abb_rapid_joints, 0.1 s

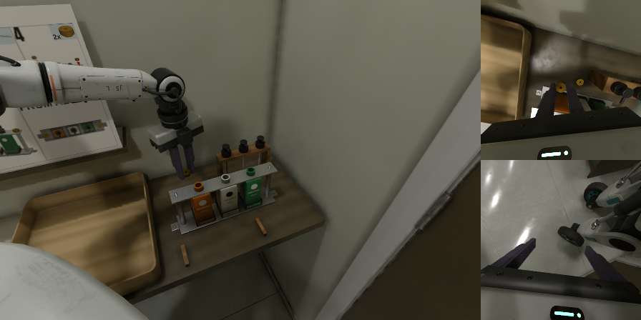R joints -48 5 28 59 -111 47 -16, -136 -317 484, 2 35 -94, 89 42 18, 128. L joints 108 66 -122 89 -83 75 97, 470 437 917, 1 0 -100, 97 -22 1, 25. Torso joints 392. Base. Head 32 40. Camera 142 45 1371, 65 41 -64, 53 -85 0
T_ROB_R: MoveAbsJ [-47.9,5.3,27.5,58.7,-111.3,47.5,-16.4], vmax, fine, tool0;
T_ROB_R: g_MoveTo 128.0;
T_ROB_L: MoveAbsJ [108.2,66.0,-121.8,89.3,-82.7,74.6,97.4], vmax, fine, tool0;
T_ROB_L: g_MoveTo 24.7;
Set_torso [391.9];
Set_base [0.0,0.0,0.0];
Set_head [32.1,40.1];

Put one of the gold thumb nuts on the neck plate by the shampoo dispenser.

T_ROB_R: MoveAbsJ [-47.8,5.3,27.5,58.6,-111.3,47.5,-16.5], vmax, fine, tool0;
T_ROB_L: MoveAbsJ [115.4,69.8,-121.6,96.9,-82.5,81.3,117.2], vmax, fine, tool0;
T_ROB_L: g_MoveTo 0.0;
Set_base [-0.2,0.0,0.0];
